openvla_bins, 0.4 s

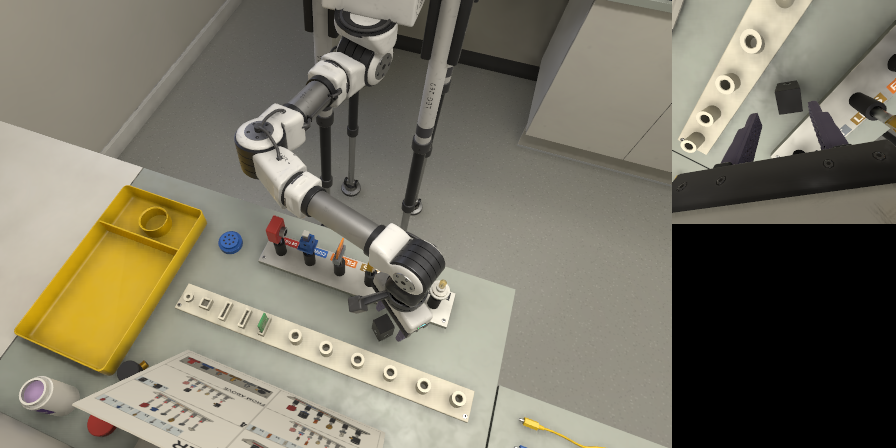R 106 183 842, -6 54 84, -50 -75 44, 57. Base. Camera 903, -1 -50 -86

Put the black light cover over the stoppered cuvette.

120 130 133 132 139 133 133 128 128 128
